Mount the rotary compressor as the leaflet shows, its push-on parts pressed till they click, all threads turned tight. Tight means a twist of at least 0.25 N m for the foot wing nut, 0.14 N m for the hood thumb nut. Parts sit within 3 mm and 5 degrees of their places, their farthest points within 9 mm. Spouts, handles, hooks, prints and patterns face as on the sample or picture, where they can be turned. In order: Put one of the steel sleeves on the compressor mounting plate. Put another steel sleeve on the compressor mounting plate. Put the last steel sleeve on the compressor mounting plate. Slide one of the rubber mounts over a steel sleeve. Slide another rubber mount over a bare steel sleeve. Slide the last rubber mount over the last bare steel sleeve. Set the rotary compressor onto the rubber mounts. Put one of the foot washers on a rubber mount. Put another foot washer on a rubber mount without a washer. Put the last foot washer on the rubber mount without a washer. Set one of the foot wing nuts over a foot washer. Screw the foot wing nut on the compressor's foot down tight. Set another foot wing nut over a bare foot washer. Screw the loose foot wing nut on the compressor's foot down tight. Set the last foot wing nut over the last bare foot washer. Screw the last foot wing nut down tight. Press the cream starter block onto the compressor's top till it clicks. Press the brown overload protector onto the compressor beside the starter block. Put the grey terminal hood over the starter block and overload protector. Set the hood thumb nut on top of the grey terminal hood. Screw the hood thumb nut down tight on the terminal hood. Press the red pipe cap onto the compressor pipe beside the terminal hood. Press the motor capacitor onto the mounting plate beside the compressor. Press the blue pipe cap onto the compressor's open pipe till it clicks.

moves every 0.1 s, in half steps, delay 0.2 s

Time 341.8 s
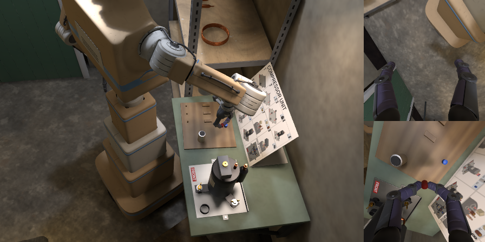C557 R560809442501600501581499559008t500488645i500513645e561702397 L406864555502600509487509401126t500574646i500427647e384747523

R504438412498476501500
R503440414500476502500
R504440412500476500500
R504440412500478500500
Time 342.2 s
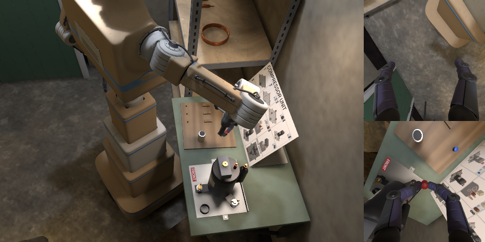C557 R561796424500600500569500572008t500488645i500513645e553691379 L406864554502600509487509401126t500574646i500427647e385747523

R504440410498478500500
R504444412498476500500
R505448417500476500500
R505454423500480502500
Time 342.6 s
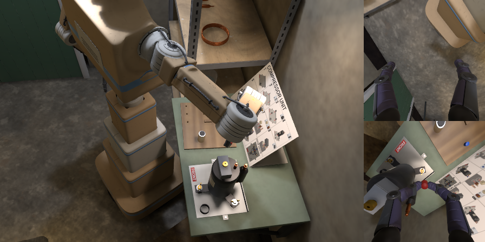C557 R562784404500600501556499583008t500488645i500513645e539683364 L406864554502600509487509401126t500574646i500427647e385747523

R503462431498482500500e450488471
R502470443498484500500
R501478455498486500500
R502484469
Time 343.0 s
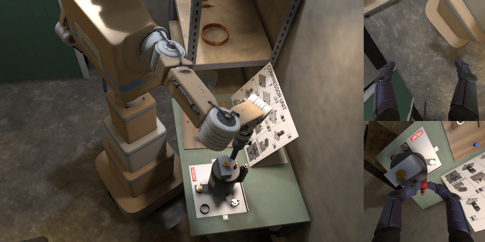C557 R563775388500600501543499590008t500488645i500513645e528679357 L406864554502600509487509401126t500574646i500427647e384747523

hold
hold
hold
R498498501500498500500
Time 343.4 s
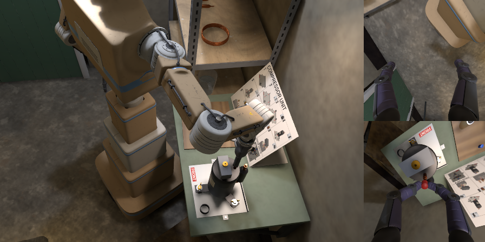C557 R564773383500600500539500592008t500488645i500513645e525678356 L406864554502600509487509401126t500574646i500427647e384747523

hold
R498498501500500500500
hold
hold
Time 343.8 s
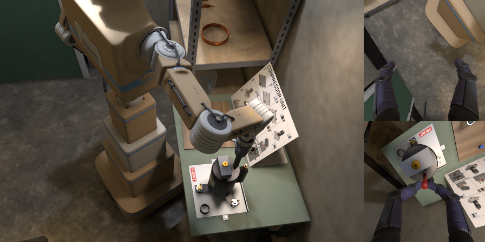C557 R564773383500600500539500592008t500488645i500513645e525678356 L406864554502600509487509401126t500574646i500427647e384747523

hold
hold
R501496504
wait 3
R498498501
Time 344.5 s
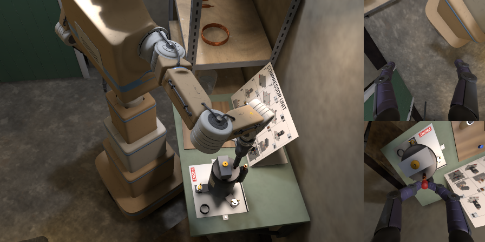C557 R564773383500600500539500592008t500488645i500513645e526678356 L406864554502600509487509401126t500574646i500427647e384747523

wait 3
R502510500
R504524499
R502524499
R502516500
R500510502
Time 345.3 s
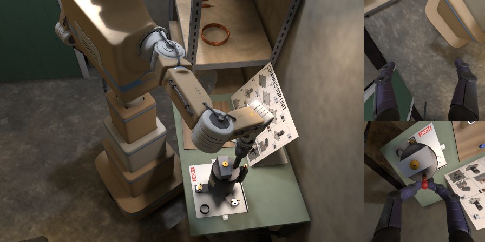C557 R565777383500600500539500592008t500488645i500513645e527679357 L406864554502600509487509401126t500574646i500427647e384747523

R498506501
R496504501
R498504501
hold
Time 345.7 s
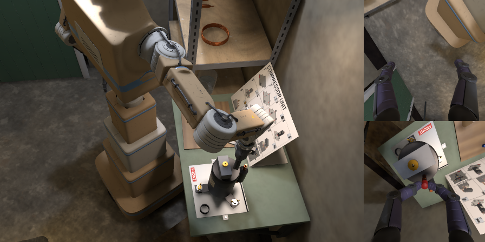C557 R565779383500600500539500592008t500488645i500513645e528679357 L406864554502600509487509401126t500574646i500427647e384747523

hold
hold
R500502502t500524487i500466480
R500508502t500535476i500453463
R498512501t500535475i500452461
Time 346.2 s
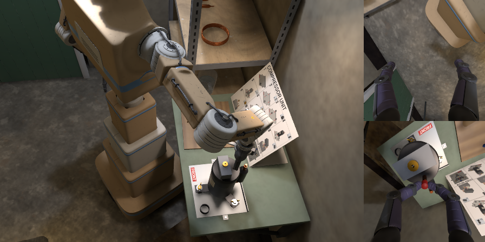C557 R565780383500600500539500592008t500488645i500512645e529680358 L406864554502600509487509401126t500574646i500427647e384747523

R498512501t500535475i500452460
R500510502i500451460
R499514504
R499518504
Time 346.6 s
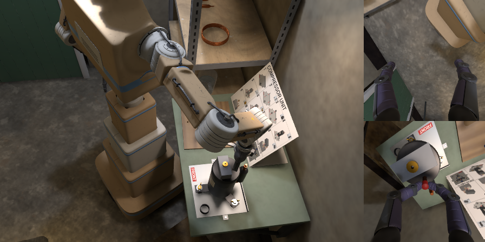C557 R565782383500600500539500592006t500490644i500513645e530680358 L406864554502600509487509401126t500574646i500427647e384747523

R499520504
R499522504
hold
hold
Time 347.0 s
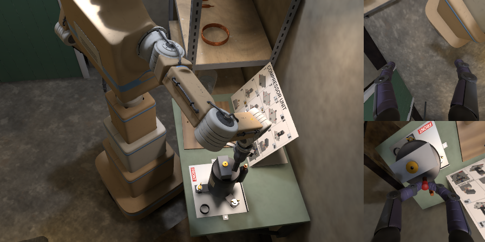C557 R565783383501600500539500592006t500490643i500512644e530680358 L406864554502600509487509401126t500574646i500427647e385747523

R500512502
R500504502
R500500502
R498496501
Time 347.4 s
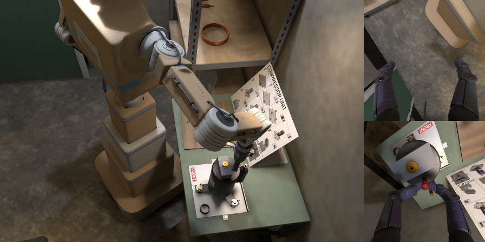C557 R565783383500600500539500592006t500489643i500512644e530680358 L406864554502600509487509401126t500574646i500427647e384747523

R498496501
hold
R499496504
hold
hold
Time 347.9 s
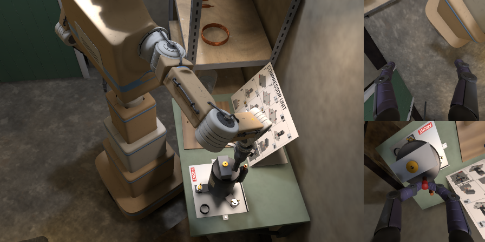C557 R565782383500600500539500592006t500489644i500512645e530680358 L406864554502600509487509401126t500574646i500427647e384747523

R498494501
R498492501
hold
hold
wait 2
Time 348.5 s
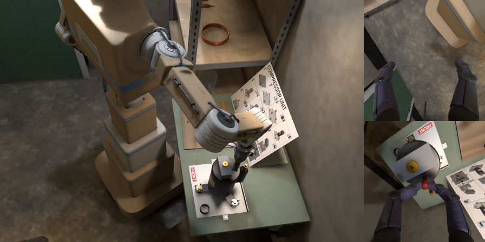C557 R565782383500600500539500592007t500489644i500512645e529680358 L406864554502600509487509401126t500574646i500427647e384747523

hold
R500492502t500519490i500471484
R500490502t500501500i500499500
R498490501t500498500i500502500
R498488501t500497500i500503500
R498484501t500494500i500506500
R498480501t500493500i500507500
R500478502t500494501i500505501
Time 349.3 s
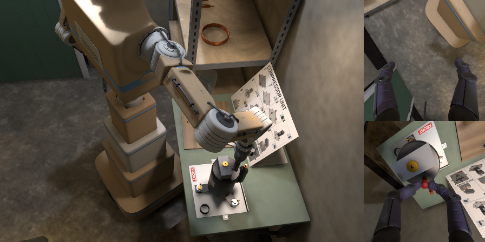C557 R565781383500600500539500592014t500485645i500516646e529679358 L406864554502600509487509401126t500574646i500427647e384747523

R498478501t500497501
hold
hold
R500496502
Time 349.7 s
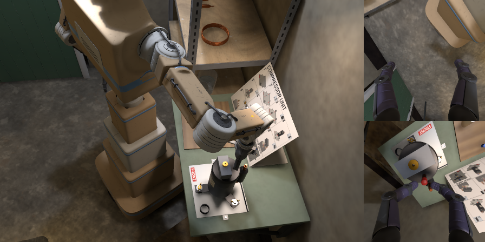C557 R565777383500600500539500592027t500478646i500521647e527678357 L406864554502600509487509401126t500574646i500427647e384747523

hold
R497494503t500494500i500506500
R485482519501498502500t500489500i500511500e495506497
R470472538503496503500
R454484560505494505500
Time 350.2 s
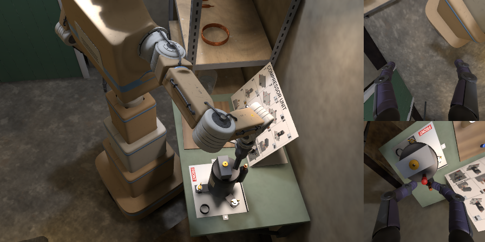C557 R564775384499600501538500592038t500472646i500526647e527679357 L406864554502600509487509401126t500574646i500427647e384747523

R441510576507492506500i500503500
R441532584505490503500
R446544581504490501500
R455554579504492499500
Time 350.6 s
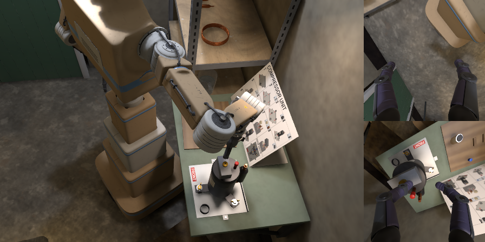C557 R551778401497600504532497595049t500467646i500532647e530680358 L406864554502600509487509401126t500574646i500427647e384747523

R459562578502492499500
R466568578501490496500
R471572575499490496500
R475574572497490497500e569564592
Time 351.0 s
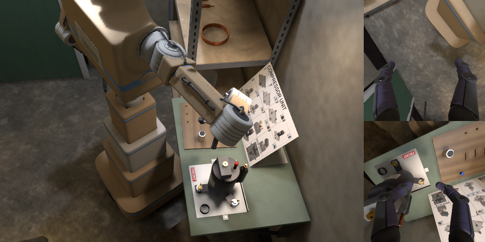C557 R544791416498600505526496596049t500467646i500533647e545687369 L406864554502600509487509401126t500574646i500427647e384747523

R477576575497490497500e561568602
R482572572499492498500e543564598
R483568566498492500500
R485560558498492500500
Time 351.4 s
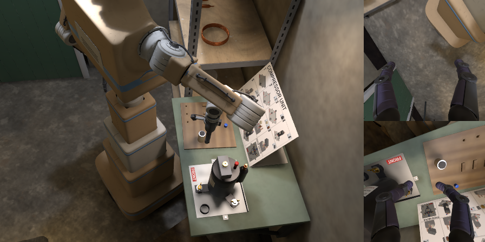C557 R540807431499600502519498598049t500467646i500533647e558702390 L406864555502600509487509401126t500574646i500427647e384747523

R485550550498492500500
R488540540
R491528529499496498500
R494514517
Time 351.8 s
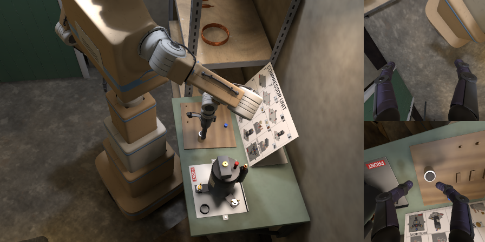C557 R537819442499600500514500599049t500467646i500533647e560712405 L406864555502600509487509401126t500574646i500427647e384747523

hold
R498498500
hold
hold
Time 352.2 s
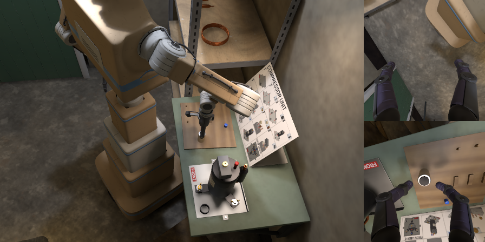C557 R537821444500600500513500599049t500467646i500533647e559715408 L406864555502600509487509401126t500574646i500427647e384747523

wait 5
R499498498
hold
hold
hold
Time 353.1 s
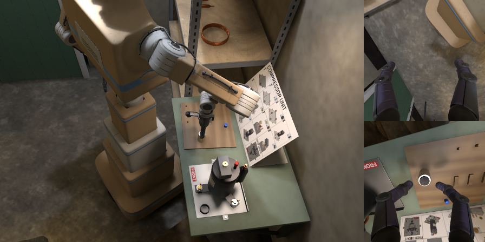C557 R537822444500600500513500599049t500467646i500533647e559714408 L406864555502600509487509401126t500574646i500427647e384747523

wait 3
R498510500
R500522500
R500528500
R498528500
R498522500
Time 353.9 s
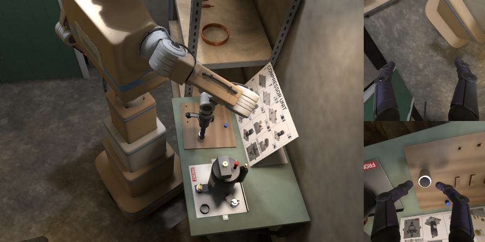C557 R537826444500600500513500599049t500467646i500533647e558717409 L406864555502600509487509401126t500574646i500427647e384747523

R498516500
hold
R498500500
hold
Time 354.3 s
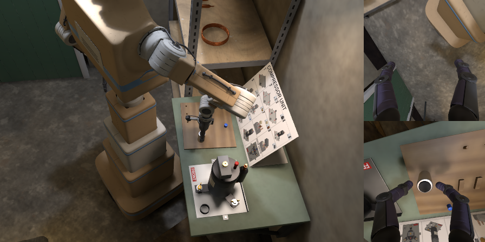C557 R537830444500600500513500599049t500467646i500533647e557719410 L406864555502600509487509401126t500574646i500427647e384747523

hold
Rt500505500i500495500
hold
Rt500505500i500495500
Rt500505500i500495500
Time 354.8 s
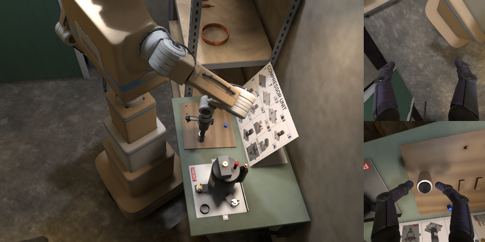C557 R537830444500600500513500599041t500471646i500529647e557719410 L406864555502600509487509401126t500574646i500427647e384747523

Rt500505500i500495500
Rt500505500i500495500
Rt500505500i500495500
Rt500507498i500488497
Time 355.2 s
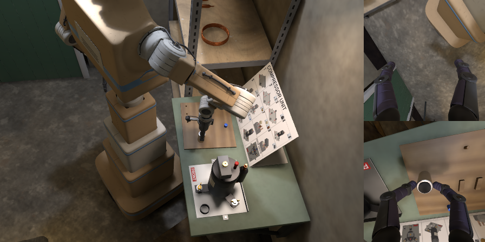C557 R537830444500600500513500599032t500476646i500525647e557719410 L406864555502600509487509401126t500574646i500427647e384747523

Rt500523490i500466484
Rt500536480i500450467
R498490500t500538476i500447461
R498478500t500539477i500446461
R497466487t500538478
R496458466t500537478e507468463
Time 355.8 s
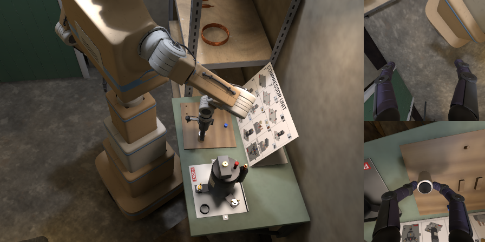C557 R537828444500600500513500599027t500480645i500523646e557718409 L406864555502600509487509401126t500574646i500427647e384747523

R496458435e502458436
R497466408502498500500e491452413
R492474393
R490478386
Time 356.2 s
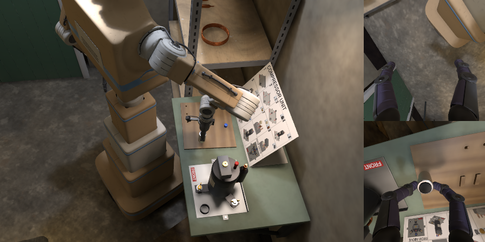C557 R537821434500600500513500599027t500480645i500523646e557710397 L406864555502600509487509401126t500574646i500427647e385747523

R488478385
R487476387
R487476389
R485480389500498498500
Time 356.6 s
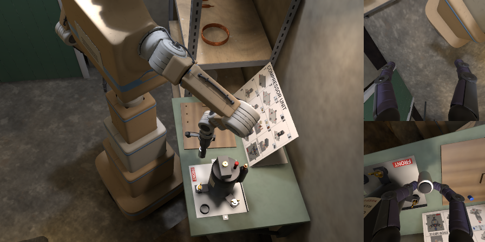C557 R535816407500600501512499599027t500480645i500523646e549699376 L406864554502600509487509401126t500574646i500427647e385747523

R487490389
R487500387500496498500
R493510391
R499518392
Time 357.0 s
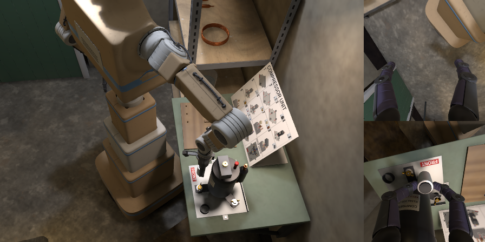C557 R533814386501600501511499599027t500480645i500523646e540691366 L406864554502600509487509401126t500574646i500427647e385747523

R506524404
R514526419498502500500e500528506
R522524439498504501500e495528503
R522520456498506501500e495526503
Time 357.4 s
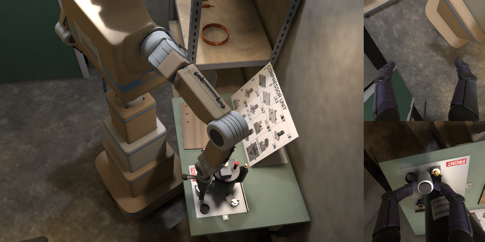C557 R534820363501600501511498599027t500480645i500523646e540694366 L406864554502600509487509401126t500574646i500427647e385747523

R515512473e502520507
R508504492498502500500e503510505
R502498500
hold
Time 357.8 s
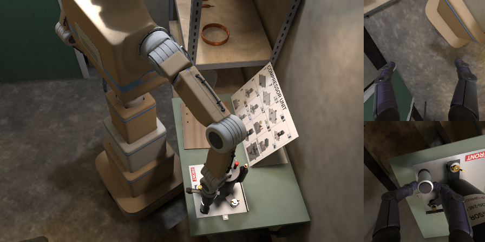C557 R538823356500600501513499599027t500480645i500523646e539698367 L406864554502600509487509401126t500574646i500427647e385747523

hold
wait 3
R499496504
hold
hold
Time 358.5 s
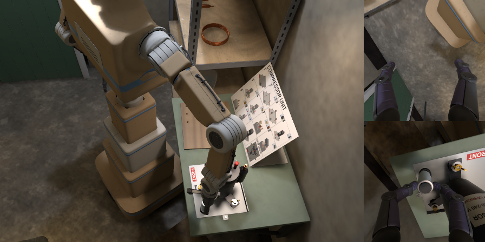C557 R538823356500600500513500599027t500480645i500523646e539697367 L406864554502600509487509401126t500574646i500427647e385747523

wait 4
R500502502t500537479i500446460
R500506500502500500500
R500508500
R500508500
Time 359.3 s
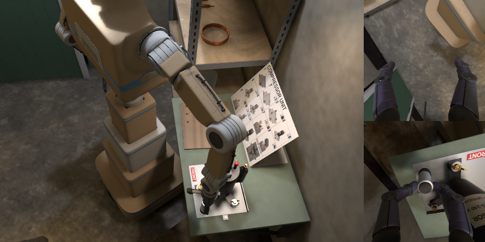C557 R538824356500600501513499599027t500480645i500523646e539698367 L406864554502600509487509401126t500574646i500427647e385747523

R501508502500500498500
R501506502
R500506502
R498504501
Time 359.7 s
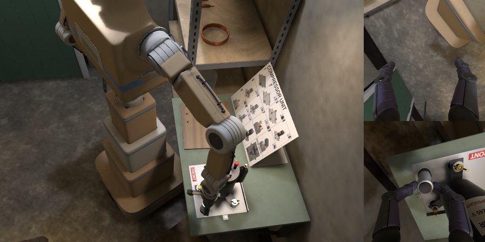C557 R538826356500600502513498599027t500480645i500523646e539701368 L406864554502600509487509401126t500574646i500427647e385747523

hold
hold
hold
R500504502
R500510502
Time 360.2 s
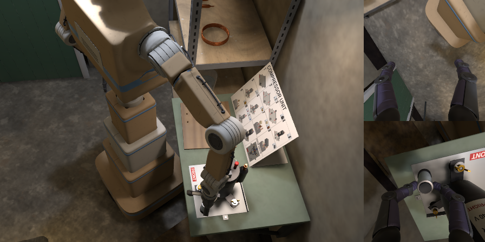C557 R538828356500600501513499599027t500480645i500523646e539702368 L406864554502600509487509401126t500574646i500427647e385747523

R500512502
R500514502
R500518502
R500518502
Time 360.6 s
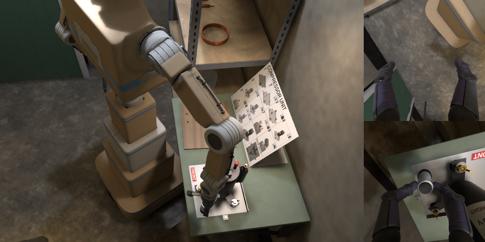C557 R538830356500600501513498599027t500480645i500523646e539705369 L406864555502600509487509401126t500574646i500427647e385747523

R497520503
R499524504t500538478i500446463
R499530504
R500530502
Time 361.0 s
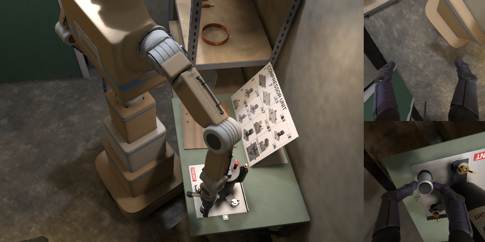C557 R538832356501600501514499599027t500480644i500523645e539707370 L406865555502600509487509401126t500574646i500427647e385747523

hold
R499526504
hold
hold
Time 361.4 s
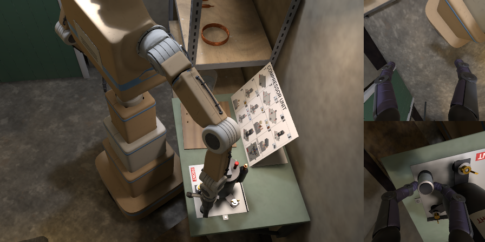C557 R538832356501600501514499599027t500481644i500524645e538708370 L406865555502600509487509401126t500574646i500427647e385747523

hold
R499516504
R499506504
R499500504
R499494504
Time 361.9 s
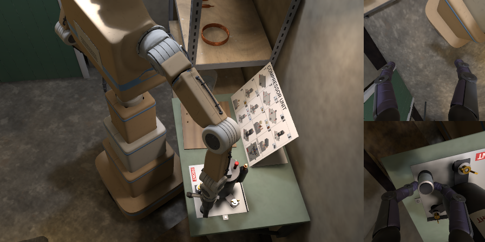C557 R538832356501600501514498599027t500481644i500524645e538708370 L406865555502600509487509401126t500574646i500427647e385747523

R499494504
R499494504500500500500
hold
hold
R497492503
